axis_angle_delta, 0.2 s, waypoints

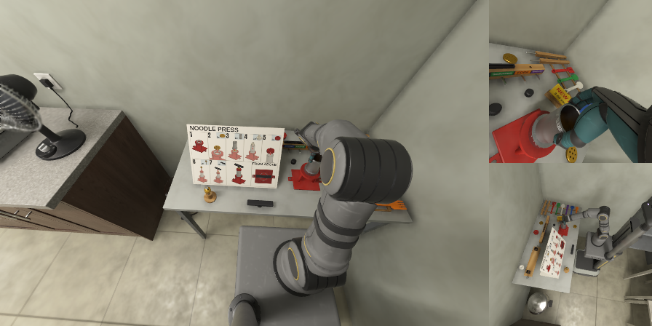R 455 -129 179, 1 0 -100, 33 -94 1, 46, tips 10 10 105, 20 68 106, 4 69 106. Base. Head 3 54. Camera 13 163 736, 59 3 -81, 5 -100 0

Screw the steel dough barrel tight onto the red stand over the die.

position: -0.1 0.0 0.1; rotation: -0.45 0.67 -0.59 0.3; gripper: 5.1; thumb: -0.1 -0.2 0.0; index: 0.0 0.3 0.0; middle: 0.0 0.2 0.0
base: 0.0 0.0 0.0
head: -0.1 -0.1
